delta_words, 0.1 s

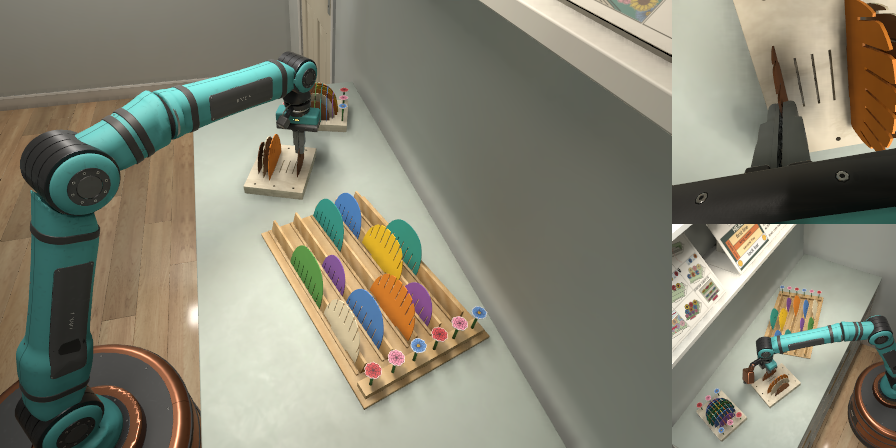R -88 696 988, 0 100 0, -99 0 15, 1. Base. Camera 792, 1 71 70, 100 -2 0

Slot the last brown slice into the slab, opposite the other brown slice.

R down 4 close 1 B500500500
